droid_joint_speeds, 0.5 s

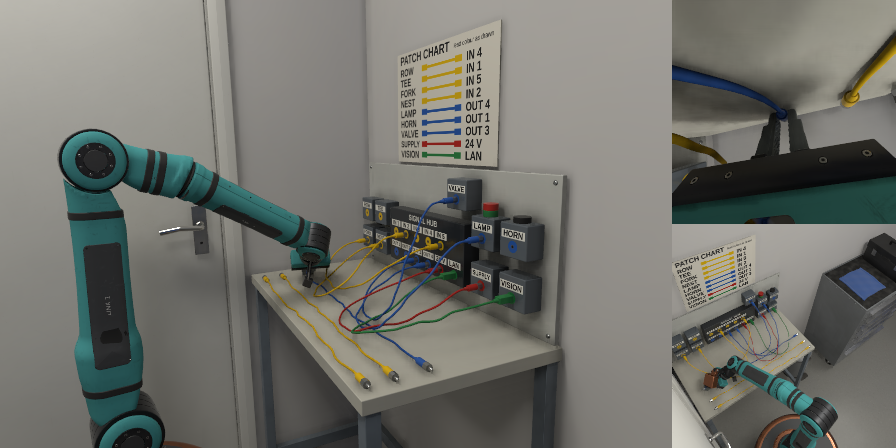R joints -5 -5 125 65 56 -106, 608 214 16, 24 78 -58, -96 29 0, 13. Camera 63 -1054 406, 45 88 -18, 89 -46 -3

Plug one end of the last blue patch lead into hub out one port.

[0.03, -0.23, 0.03, -0.07, -0.01, 0.27, 1.00]
